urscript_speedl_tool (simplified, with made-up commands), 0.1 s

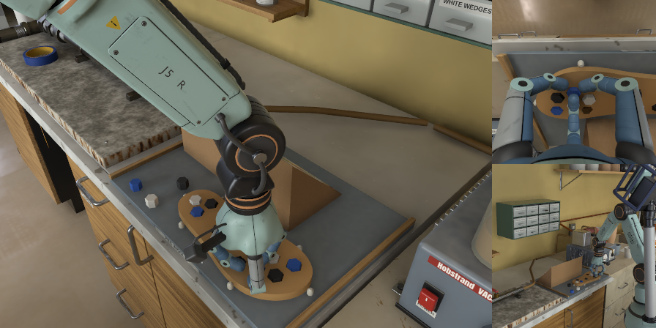R -4 524 401, 1 100 0, -19 0 98, 18, tips 0 -18 133, 14 8 130, -15 8 130. Base. Camera 554, -1 62 79, 100 2 0

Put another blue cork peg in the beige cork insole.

speedl(in_tool([0.000, -0.009, -0.032, -0.03, 0.02, 0.08]), a=5)
rq_move(199)
set_thumb([0.000, -0.061, 0.000])
set_index([0.070, 0.029, 0.010])
set_middle([-0.067, 0.039, 0.014])
set_base([0.000, 0.000, 0.00])
